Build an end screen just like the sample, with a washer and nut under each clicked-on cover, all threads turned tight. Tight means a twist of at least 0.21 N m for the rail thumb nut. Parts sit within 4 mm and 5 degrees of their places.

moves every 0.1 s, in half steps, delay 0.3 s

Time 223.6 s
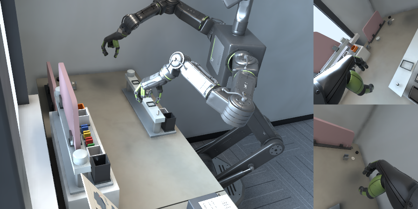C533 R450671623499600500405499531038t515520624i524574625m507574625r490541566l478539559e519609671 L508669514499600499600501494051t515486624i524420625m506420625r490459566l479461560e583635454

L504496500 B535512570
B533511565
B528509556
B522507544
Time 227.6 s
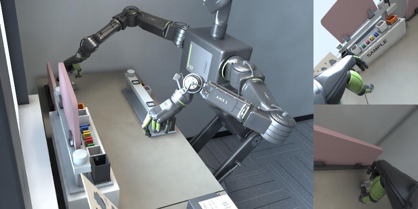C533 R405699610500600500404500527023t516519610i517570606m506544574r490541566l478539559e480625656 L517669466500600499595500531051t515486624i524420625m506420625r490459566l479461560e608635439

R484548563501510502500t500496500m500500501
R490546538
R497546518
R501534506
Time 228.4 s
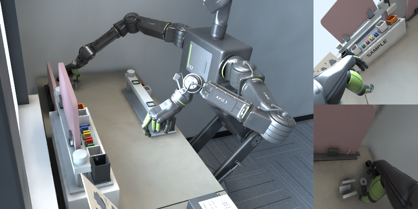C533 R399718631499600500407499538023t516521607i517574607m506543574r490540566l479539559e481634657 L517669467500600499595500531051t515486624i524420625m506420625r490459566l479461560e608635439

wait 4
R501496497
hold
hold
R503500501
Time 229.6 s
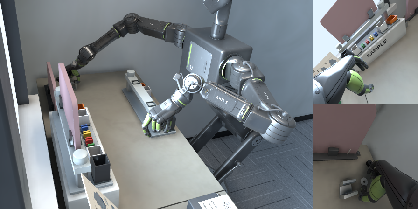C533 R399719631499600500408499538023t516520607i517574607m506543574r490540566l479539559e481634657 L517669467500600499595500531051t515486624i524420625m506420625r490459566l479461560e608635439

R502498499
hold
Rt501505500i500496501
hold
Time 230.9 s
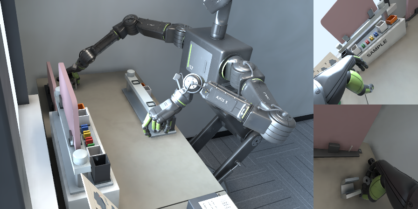C533 R399723631499600500407499538012t517526607i518564608m506543574r490540566l479539559e480636656 L517669467500600499595500531051t515486624i524420625m506420625r490459566l479461560e608635439

hold
Ri501495498m500500497r500500497
Rm500500497r500500497l500500498
Rm500500497l500500498
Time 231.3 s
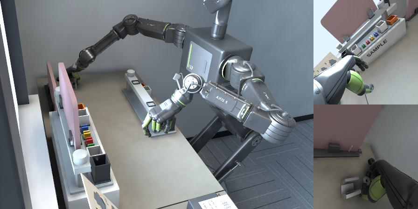C533 R399723631499600500408499538012t517527606i518564608m506543573r490540565l479539558e480636656 L517669467500600499595500531051t515486624i524420625m506420625r490459566l479461560e608635439

R503492501m500500497r500500497l500500498
R503470501
R507446496498500501500m500500497r500501498l500501498
R535432472
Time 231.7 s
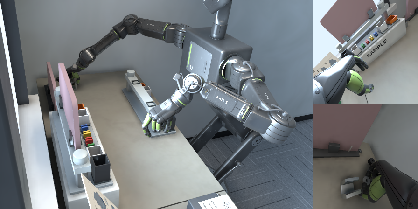C533 R399723631499600500407499538011t517528607i518564608m506543569r490540561l479539555e480636656 L517669467500600499595500531051t515486624i524420625m506420625r490459566l479461560e608635439

R566432447500496500500
R585446428500494500500m500501499r499501498l500501499
R595462421500494500500
R600472417500494500500
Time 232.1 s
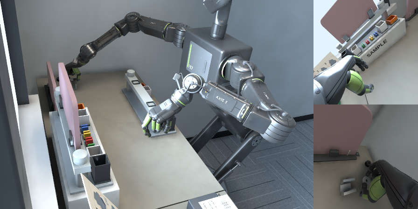C533 R404712628499600499407499538011t517528607i518565608m506543565r491541559l479540553e485631663 L517669467500600499595500531051t515486624i524420625m506420625r490459566l479461560e608635439

R603476418501494497500e497490495
R602476416501494497500e487488487
R602476416499494498500e480490475 Le502496499
R602478416499494498500e473492462
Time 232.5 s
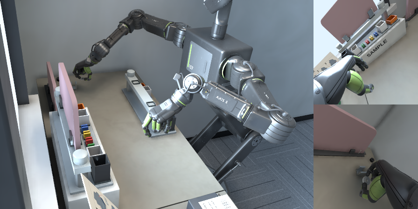C533 R424704611498600500406498533012t517528607i518565608m506544565r490542557l478541552e486630665 L517669466500600499595500531051t515486624i524420625m506420625r490459566l479461560e608635439

R601478419499494498500e467490448
R601476419499494498500
R600476417501492497500
R600478417502492499500
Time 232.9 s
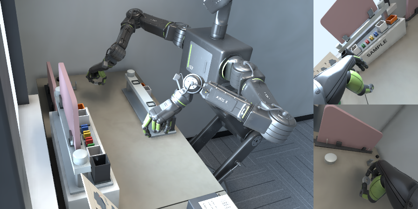C533 R446699593498600499404498529012t517528607i518564608m506544565r490542557l478541552e481628657 L517669466500600499595500531051t515486624i524420625m506420625r490459566l479461560e608634439

R601476419500494500500e459488387
R601476419499494498500e466488376
R599476420501494497500e477478360
R599478420501494497500e492448349
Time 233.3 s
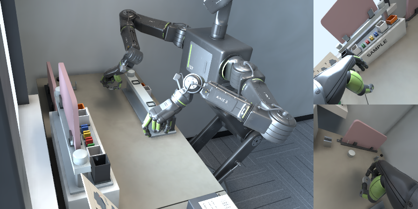C533 R467694576498600499403498524012t517528607i518565608m506544565r490542557l478541552e472626638 L517669466500600499595500531051t515486624i524420625m506420625r490459566l479461560e608634439

R596476419500494500500e515424337
R597476421500494500500e536432341
R599476420499494498500e550446357
R596480422499494498500e554470372
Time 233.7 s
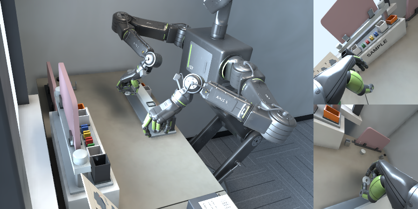C533 R488689558499600499402499520012t517528607i518564608m506544565r490542557l478541552e470616605 L517669466500600499595500531051t515486624i524420625m506420625r490459566l479461560e608634439

R590484428499494498500e554494391
R576494441499494498500e538532415
R558508456e523562437
R535522472e512574458
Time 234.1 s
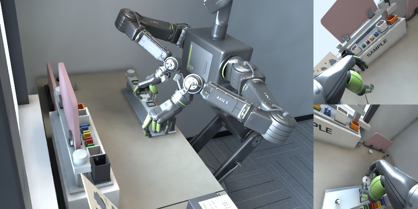C533 R509685540499600499401499515012t517528607i518564608m506544565r490542557l478541552e482609577 L517669466500600499595500531051t515486624i524420625m506420625r490459566l479461560e608634439

R520532486500498500500e505568476 Le503508501
R509524495e499548491
R504510500e497530499
Le504494500
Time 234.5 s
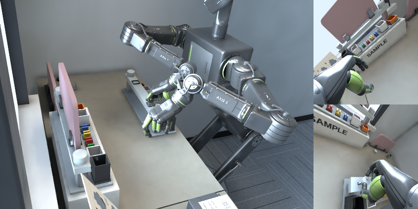C533 R520688532499600499401499514012t517528607i518565608m506544565r490542557l478541552e485622567 L517669466500600499595500531051t515486624i524420625m506420625r490459566l479461560e608634439

hold
hold
hold
hold
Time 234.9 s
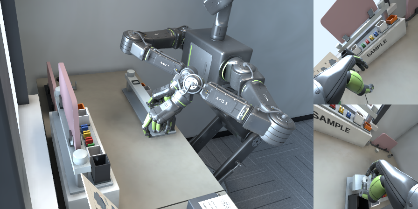C533 R521690531499600500401499513012t517528607i518565608m506544565r490542557l478541552e485626566 L517669466500600499595500531051t515486624i524420625m506420625r490459566l479461560e608635439

hold
R500498504
hold
hold
R499498503
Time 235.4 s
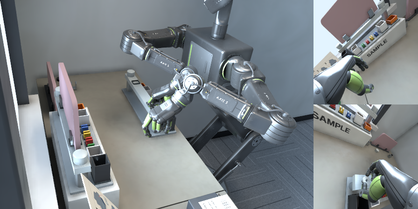C533 R521690531499600500401499513012t517528607i518565608m506544565r490542557l478541552e485625566 L517669466500600499595500531051t515486624i524420625m506420625r490459566l479461560e608635439

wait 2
R499502505497500502500e498514501
R497504507495500503500e496526505 Le498506501
R499512505e497528502
R500520504498500501500e499526498
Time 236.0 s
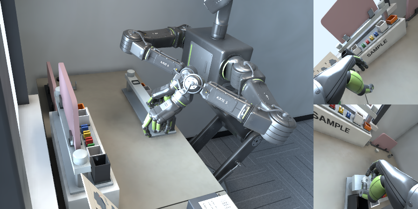C533 R521690531499600499401499513012t517528607i518565608m506544565r490542557l478541552e485625567 L517669466500600499595500531051t515486624i524420625m506420625r490459566l479461560e608635439

R499522503e500522500
R501522502
R501510502
R501504502
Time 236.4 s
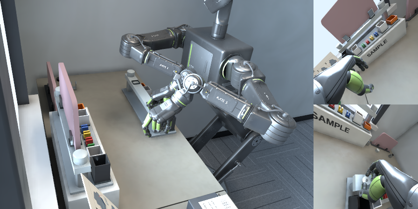C533 R520695532498600497401498513011t518528607i518564608m506544565r490542557l478541552e484632567 L517669466500600499595500531051t515486624i524420625m506420625r490459566l479461560e608635439

hold
hold
hold
hold
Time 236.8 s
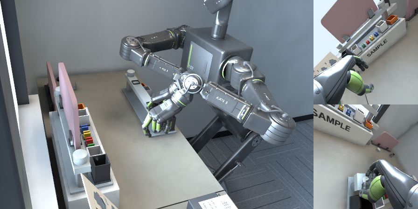C533 R520696531498600497401498513011t518528607i518564608m506544565r490542557l478541552e484633567 L517669466500600499595500531051t515486624i524420625m506420625r490459566l479461560e608635439

Rt499501499i500497498
Rt501500500i500499500
Rt500498500i500502500
Rt500495501i500505500
Rt499494500i499507500m500500502r500500502l500500502
Rt499497500m500499505r500498503
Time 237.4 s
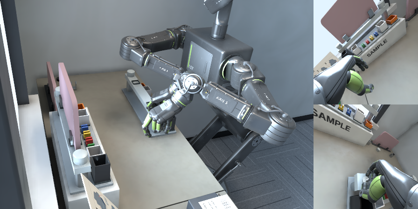C533 R520696531498600497401498513012t518527607i518564608m506544565r490542557l478541552e484633567 L517669466500600499595500531051t515486624i524420625m506420625r490459566l479461560e608635439

Rm500500506r500499506l501498505
Rt500501499i500500499m500500506
R500490504m500500505r500500504l500500503
R500474504l500500502e497480499
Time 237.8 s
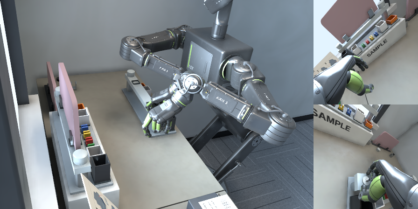C533 R520696531498600497401498513020t517522607i517571608m506544569r490540561l478540555e484633567 L517669466500600499595500531051t515486624i524420625m506420625r490459566l479461560e608635439

R501462502r500500502l500500502e500466500
R501458502e503460498
R501468502e502468499
R499484503e501486502
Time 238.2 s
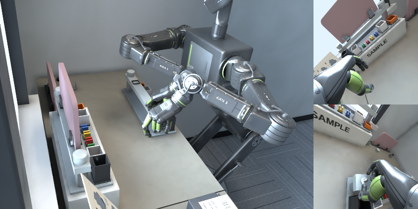C533 R520692532498600497401498513019t517523606i517570607m506544574r490540565l478539558e484629567 L517669466500600499595500531051t515486624i524420625m506420625r490459566l479461560e608635439

Le500506500
hold
R501494502
hold
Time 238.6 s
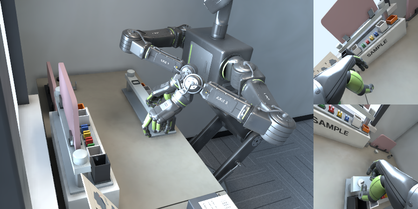C533 R520688532498600497401498513019t517523606i517570607m506544574r490540566l478539559e484626567 L517669466500600499595500531051t515486624i524420625m506420625r490459566l479461560e608636439

hold
Ri500500501
Rt500498504i500504506m500500504
Rt501489514i501515515m499504522
Rt502476517i503527516m498525542
Rt498469512i505528510m499549544
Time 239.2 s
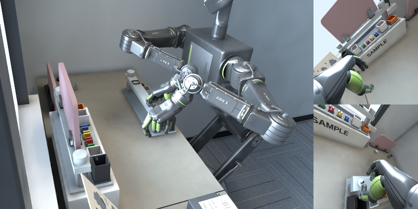C533 R520688532498600497401498513019t517523606i517571607m506544574r490540566l478539559e484625567 L517669466500600499595500531051t515486624i524420625m506420625r490459566l479461560e608635439

Rt498476504i506519502m500557528
Rt497488499m502537508
Rt499496499m502519501
Rm501507500
